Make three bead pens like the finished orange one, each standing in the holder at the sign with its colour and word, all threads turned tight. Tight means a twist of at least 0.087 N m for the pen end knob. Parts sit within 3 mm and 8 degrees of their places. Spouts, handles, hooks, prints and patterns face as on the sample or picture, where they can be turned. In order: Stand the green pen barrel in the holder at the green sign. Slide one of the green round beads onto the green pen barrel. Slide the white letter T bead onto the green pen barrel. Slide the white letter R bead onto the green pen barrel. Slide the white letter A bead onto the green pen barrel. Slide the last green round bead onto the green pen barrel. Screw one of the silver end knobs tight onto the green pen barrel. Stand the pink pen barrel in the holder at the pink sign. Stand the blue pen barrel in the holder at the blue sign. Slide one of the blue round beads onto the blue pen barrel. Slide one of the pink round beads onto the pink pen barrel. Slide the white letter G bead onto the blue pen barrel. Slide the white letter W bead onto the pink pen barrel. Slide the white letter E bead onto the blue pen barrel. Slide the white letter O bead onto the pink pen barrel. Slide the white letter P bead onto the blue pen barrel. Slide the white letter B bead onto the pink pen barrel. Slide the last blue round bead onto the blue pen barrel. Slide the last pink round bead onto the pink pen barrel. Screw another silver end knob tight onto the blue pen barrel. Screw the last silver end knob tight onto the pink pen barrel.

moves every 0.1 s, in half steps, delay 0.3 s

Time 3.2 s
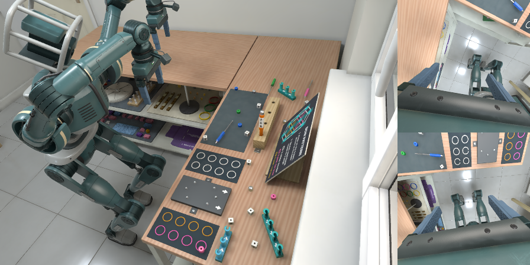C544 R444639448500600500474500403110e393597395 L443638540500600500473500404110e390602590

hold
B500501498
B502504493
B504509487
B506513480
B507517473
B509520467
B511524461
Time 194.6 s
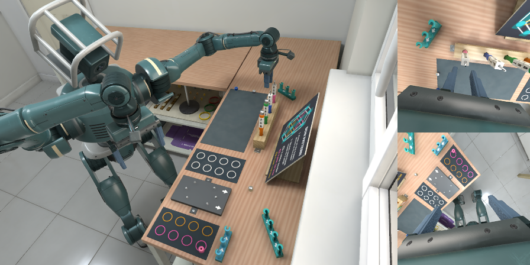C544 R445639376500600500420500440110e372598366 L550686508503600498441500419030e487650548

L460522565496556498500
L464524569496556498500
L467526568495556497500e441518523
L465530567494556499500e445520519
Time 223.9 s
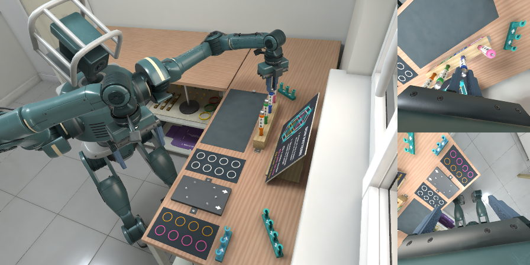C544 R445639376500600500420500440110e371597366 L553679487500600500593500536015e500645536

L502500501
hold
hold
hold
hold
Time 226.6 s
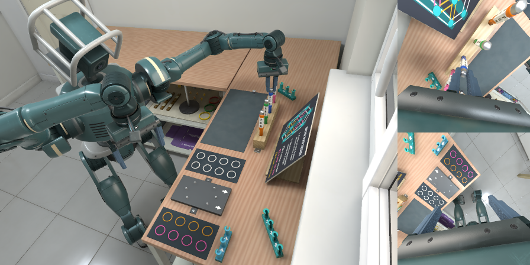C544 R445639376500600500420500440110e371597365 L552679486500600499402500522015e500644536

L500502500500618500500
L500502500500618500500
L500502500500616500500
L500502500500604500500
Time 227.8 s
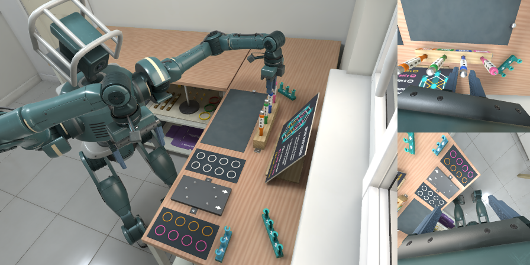C544 R445639377500600500420500440110e371597366 L552679486501600500558500581025e500644536

L500500500500412500500
L500500500500390500500
L500500500500386500500
L500500500500386500500
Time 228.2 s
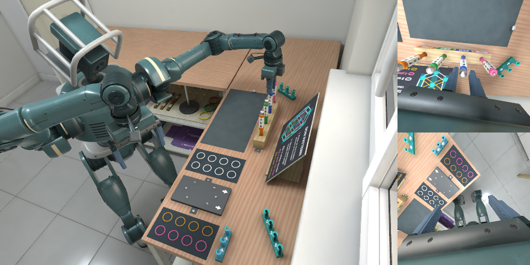C544 R445639377500600500420500440110e371597366 L552679487500600500538500592025e500644536

L500500500500388500500
L500500500500388500500e502506501
L500500500500388500500
L501500498500388500500
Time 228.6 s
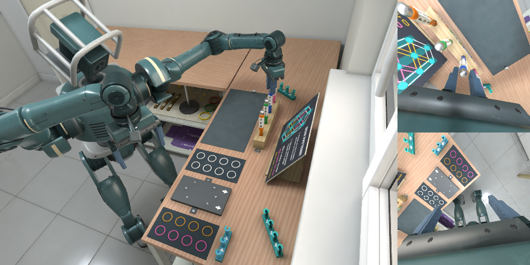C544 R445639377500600500420500440110e371597366 L552679487500600500466500594025e500644536

L500500500500388500500
L500500500500386500500
L500500500500386500500
L500500500500388500500
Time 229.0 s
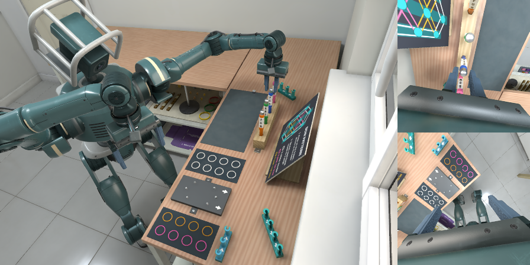C544 R445639376500600500420500440110e371597366 L552679486499600499404500529025e500645536

L500500500500386500500
L500498500500388500500
L500498500500388500500
L500500500500388500500e502504501
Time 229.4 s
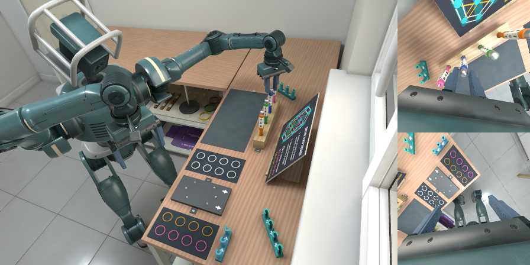C544 R445639376500600500420500440110e371597366 L552679486500600499415499448025e499644536

L500500500500388500500
L500500500500388500500
L500500500500388500500
L500500500500386500500
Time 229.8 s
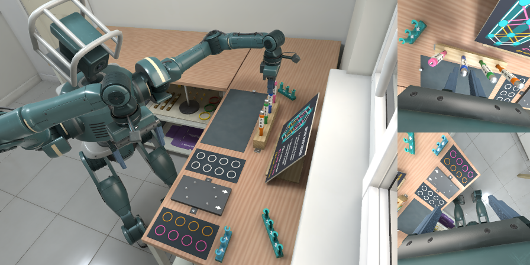C544 R445639377500600500420500440110e371597366 L552679486501600498481499402025e499644537

L500500500500388500500
L500500500500388500500
L500500500500388500500
L500500500500386500500
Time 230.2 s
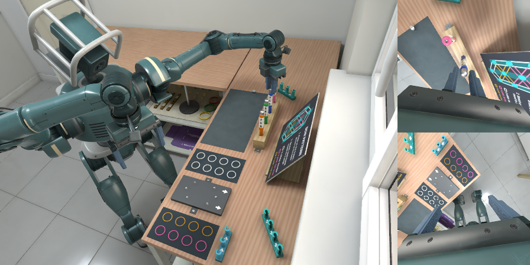C544 R445639377500600500420500440110e371597365 L552679486501600499561499421025e499644537

L500500500500388500500e503506499
L500500500500402500500
L500500500500416500500
L500500500500436500500
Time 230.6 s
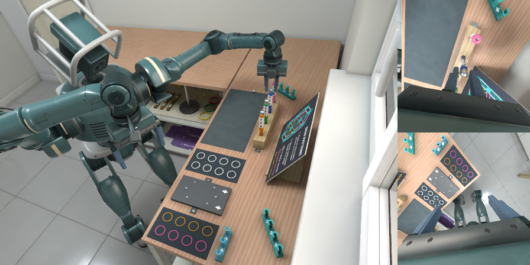C544 R445639376500600500420500440110e371597365 L552679486501600500600499492025e500644536

L500500500500456500475
L500500500500478500500
hold
hold
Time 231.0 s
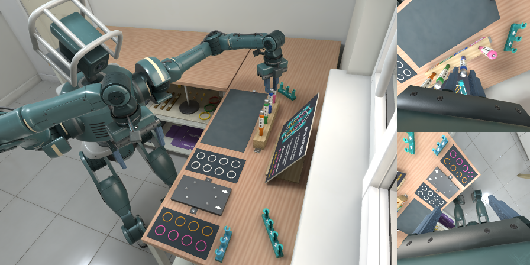C544 R445639376500600500420500440110e371597366 L552679486501600500589500546025e500644536

hold
hold
L500500500500546500500
L500500500500592500500
L500500500498612499500
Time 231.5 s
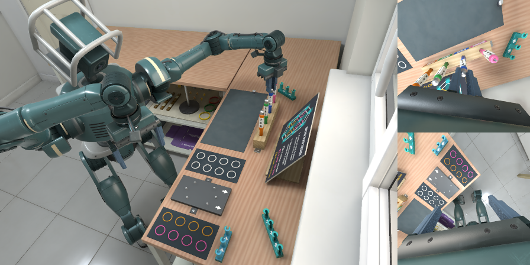C544 R445639376500600500420500440110e371597366 L552679486500600500586500552015e500644536

L500500500498612499500
L498500499500612500500
L499500497500612500500
L500500500500614500500
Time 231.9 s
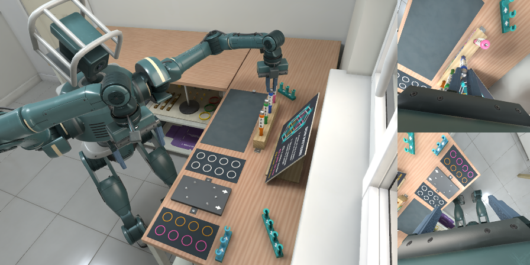C544 R445639377500600500420500440110e371597366 L552679487501600499599499489015e499644536

L500500500500614500500e502506501
L500500500500612500500
L500500500500612500500
L500500500500612500500
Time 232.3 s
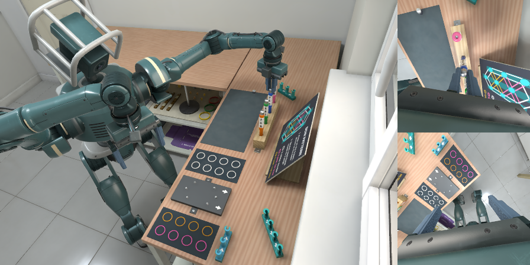C544 R445639376500600500420500440110e371597366 L552679486501600499550498413015e499644537

L500500500500614500500
L500500500500614500500
L500500500500614500500
L500498500500614500500
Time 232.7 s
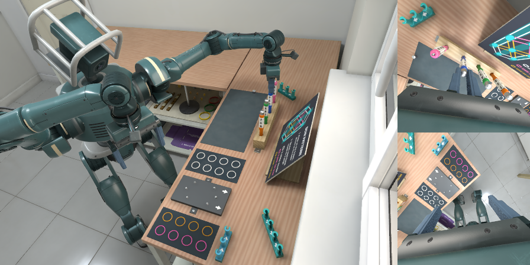C544 R445639377500600500420500440110e371597366 L552679486500600498470498405015e499644537

L500498500500614500500
L500500500500614500500
L498500499498612499500
L500500500498614499500e502506501
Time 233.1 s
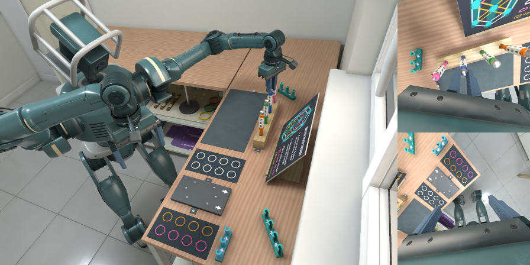C544 R445639376500600500420500440110e371597365 L552679486500600498409499459015e499644536

L500500500500614500500
L500500500500612500500
L500500500500612500500
L500500500500612500500
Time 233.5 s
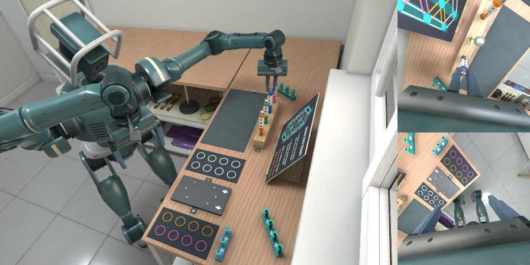C544 R445639377500600500420500440110e371597366 L552679486499600499409500541015e500645536

L500500500500614500500
L500500500498614499500
L500500500498610499500
L500498500500600500500
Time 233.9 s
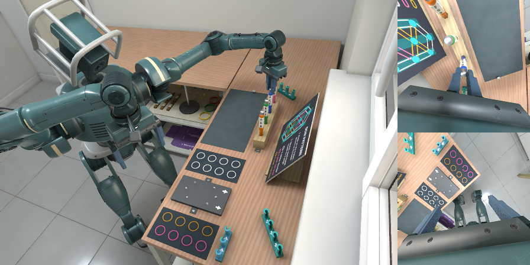C544 R445639376500600500420500440110e371597366 L552679486499600500470500595015e500644536

L500498500500584500500
L500500500500564500500
L500500500500544500510
L500500500500524500500
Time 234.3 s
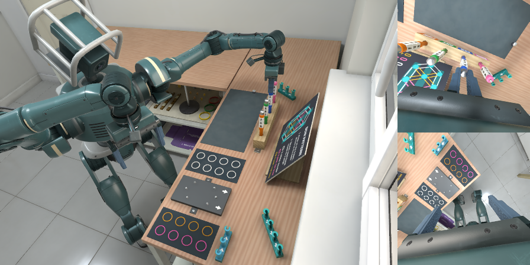C544 R445639376500600500420500440110e371597366 L552679487500600500541500591015e500644536

hold
hold
L500500500500492500500
L500500500500452500500e503504499
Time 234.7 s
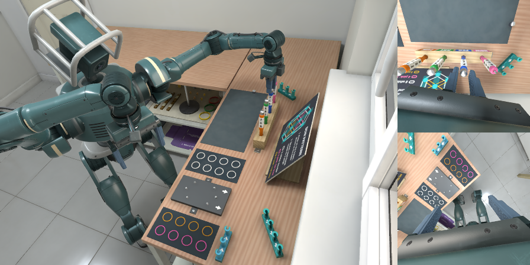C544 R445639376500600500420500440110e371597366 L552679486500600500560500580025e500644536

L500500500500410500500
L500500500500390500500
L498500499500386500500
L500500500500386500500
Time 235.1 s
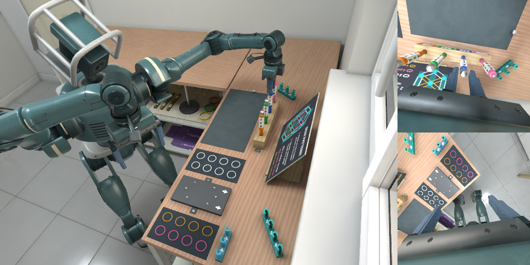C544 R445639377500600500420500440110e371597366 L552679487500600500530500596025e500644536

L500500500500388500500
L500500500500388500500
L500500500500388500500e502506501
L500500500500386500500
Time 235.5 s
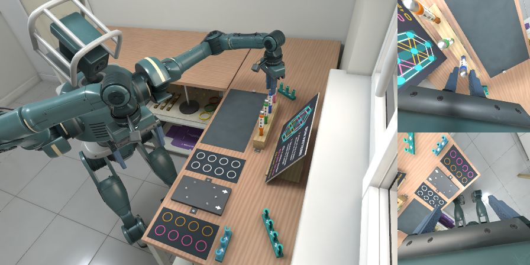C544 R445639377500600500420500440110e371597366 L552679486500600500448500586025e500644536

L501500498500386500500
L500500500499388502500
L500500500499388502500
L500500500500388500500
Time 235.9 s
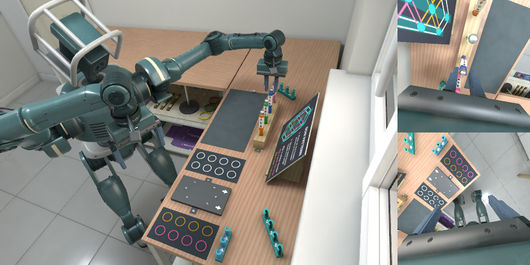C544 R445639376500600500420500440110e371597366 L552679486500600499404500529025e500645536

L500500500500388500500
L500500500500386500500
L500500500500386500500
L500500500500386500500
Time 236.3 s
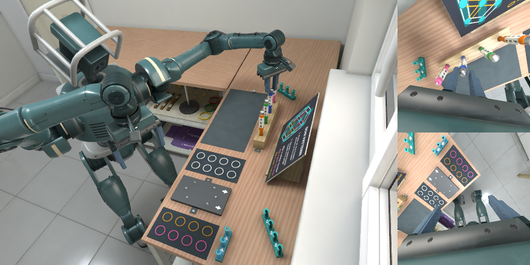C544 R445639376500600500420500440110e371597366 L552679486500600498420499440025e499644537

L500500500500388500500e502506501
L500500500499388502500
L501500498499386502500
L500500500500386500500
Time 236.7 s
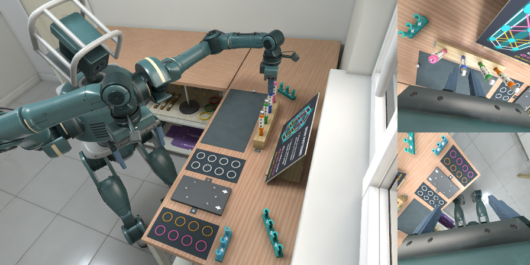C544 R445639376500600500420500440110e371597366 L552679486501600498491498400025e499644537

L500500500500388500500
L500500500500388500500
L500500500500388500500
L500500500500386500500
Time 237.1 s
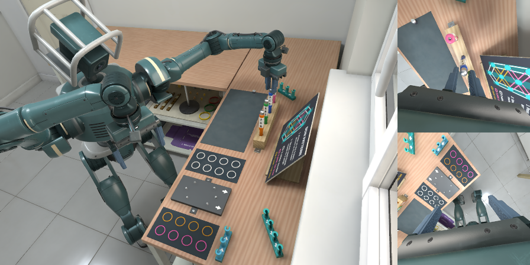C544 R445639376500600500420500440110e371597366 L552679486501600499561498420025e499644537

L500500500500388500500
L500500500499402502500
L500500500500414500500
L499500502500436500500
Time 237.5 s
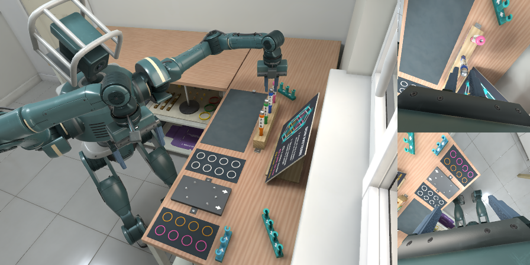C544 R445639377500600500420500440110e371597366 L552679486501600500600499502025e499644537

L500500500500458500475
L500500500500478500500
L500500500
hold
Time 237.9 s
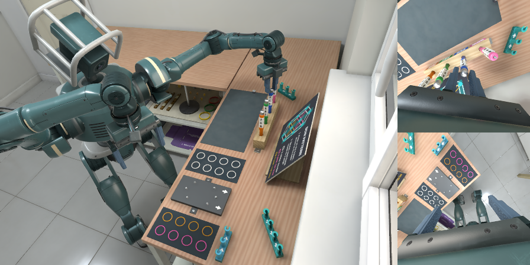C544 R445639376500600500420500440110e371597366 L552679486501600500587500549024e499644536

L500500500500500500500
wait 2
L500500500500546500500e502506501
L500500500500594500500
L500500500500612500500
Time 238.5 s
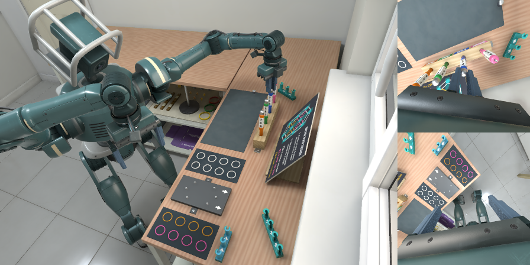C544 R445639376500600500420500440110e371597366 L552679486501600500585499552015e499644536

L500500500500612500500
L500500500498612499500
L500500500498614499500
L500500500500612500500
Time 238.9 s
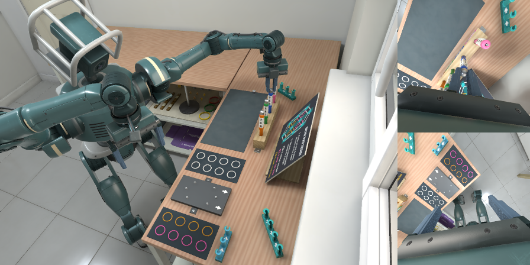C544 R445639377500600500420500440110e371597366 L552679486501600499600499490015e499644536

L501500498500612500500
L501500498500614500500
L500500500498614499500e502506501
L500500500498612499500
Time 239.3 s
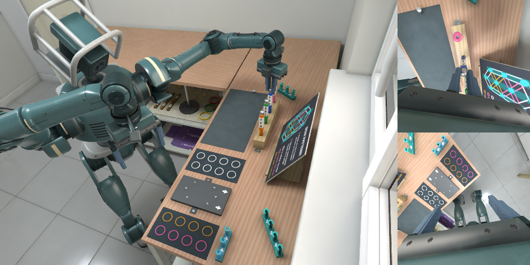C544 R445639376500600500420500440110e371597365 L552679486501600499551498414015e499644537

L501500498498612499500
L501500498500614500500
L500500500498614499500
L498500499498614499500
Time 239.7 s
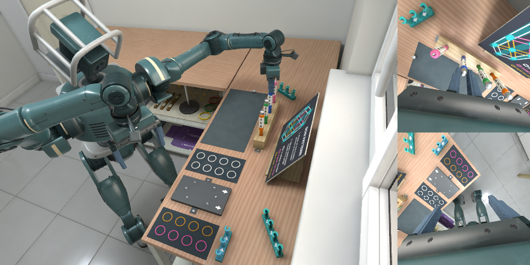C544 R445639377500600500420500440110e371597365 L552679486500600498480498402015e499645537

L498500499498612499500
L500500500500612500500
L500500500500614500500
L500498500498612499500
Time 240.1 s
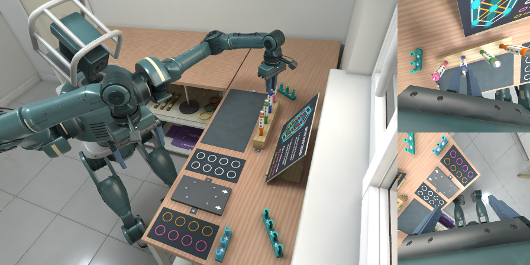C544 R445639377500600500420500440110e371597365 L552679486500600498413499450015e499644537

L500498500498612499500
L500500500500614500500
L500500500500614500500e505508498
L500500500500614500500
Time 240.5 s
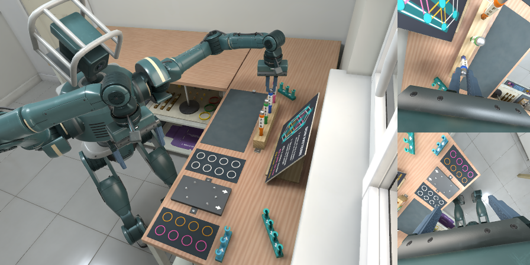C544 R445639377500600500420500440110e371597366 L552679487500600499409500540015e499644536

L500500500500614500500
L498500499500614500500
L500500500500610500500
L500500500500600500500
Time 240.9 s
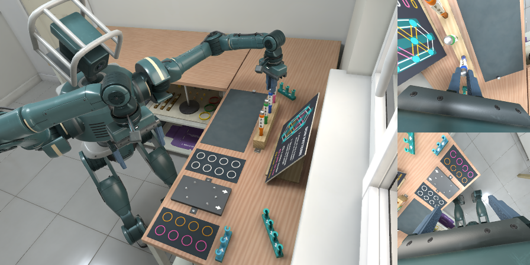C544 R445639377500600500420500440110e371597366 L552679487500600499469500595015e500645536

L500500500500586500500
L500500500500564500500
L500500500500544500510
L500500500500522500500
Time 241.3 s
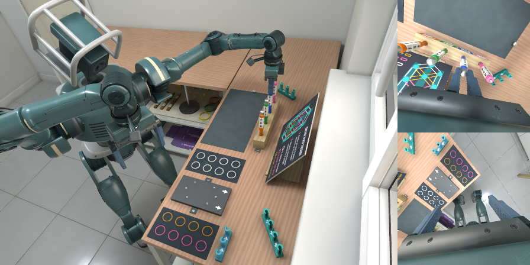C544 R445639376500600500420500440110e371597366 L552679486500600500541500591015e500644536

hold
hold
L500500500500492500500
L500500500500454500500
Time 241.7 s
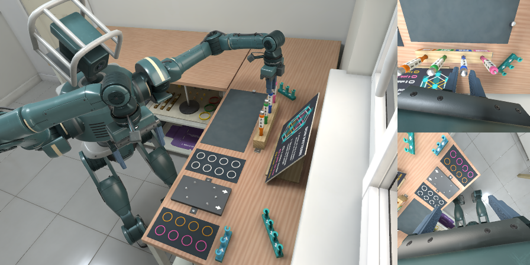C544 R445639376500600500420500440110e371597365 L552679486501600500559500581025e500644536

L500500500500412500500
L500500500499390502500
L500500500499386502500
L500500500500386500500
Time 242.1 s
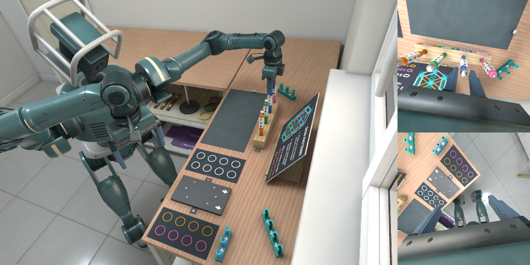C544 R445639376500600500420500440110e371597365 L552679486500600500530500595025e500644536

L500500500502388501500
L500500500502386501500e503506499
L500500500500386500500
L500498500500388500500
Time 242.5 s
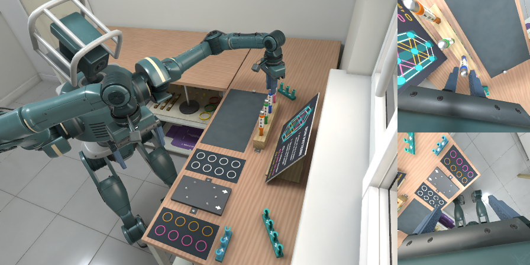C544 R445639376500600500420500440110e371597365 L552679486499600499449500586025e500644536

L498500499499386502500
L500500500500386500500
L500500500500388500500
L500500500500388500500
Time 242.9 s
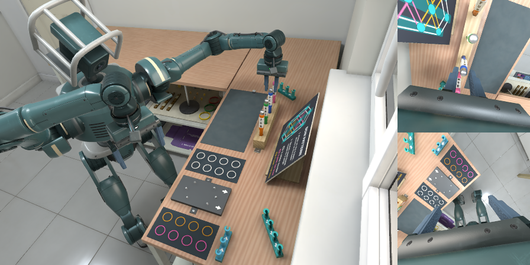C544 R445639376500600500420500440110e371597366 L552679486499600498402500519025e500644536

L500500500499388502500
L500500500499388502500
L500500500500386500500e502506501
L500500500502386501500
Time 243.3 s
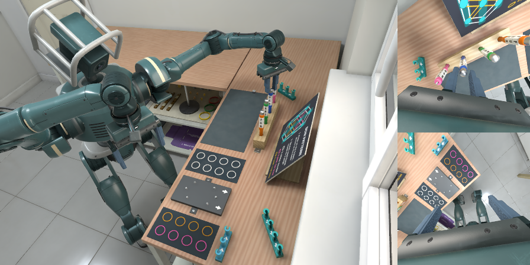C544 R445639376500600500420500440110e371597366 L552679486500600498420499440025e499644537

L501500498499388502500
L500500500499388502500
L502500501500386500500
L502500501500386500500
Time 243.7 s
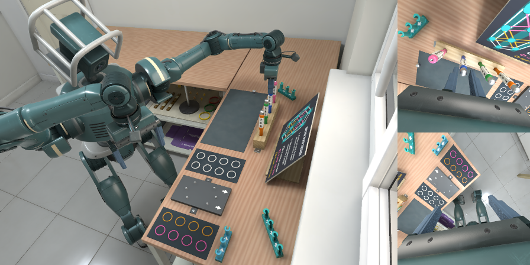C544 R445639376500600500420500440110e371597366 L552679486500600498481498402025e499645537

L500500500500388500500
L500500500500386500500
L500500500500388500500
L500500500499386502500
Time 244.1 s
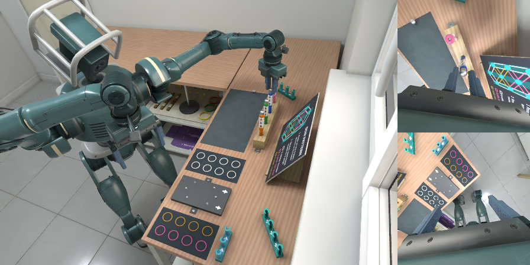C544 R445639376500600500420500440110e371597366 L552679486501600498561498420025e499644537

L500500500499390502500
L500500500500400500500e505508498
L500500500500414500500
L498500499500436500500
